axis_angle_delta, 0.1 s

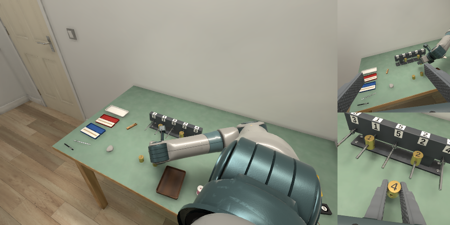R 436 -565 63, 28 -68 -68, -93 -38 0, 25. L 640 -7 436, 0 -95 -30, -100 2 -4, 128. Camera 104 -73 745, 44 -65 -62, -83 -56 0

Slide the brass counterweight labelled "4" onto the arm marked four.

right position: -6.1 -1.4 0.0; rotation: -0.10 0.86 -0.49 0.2; gripper: 1.3
left position: 0.0 0.0 0.0
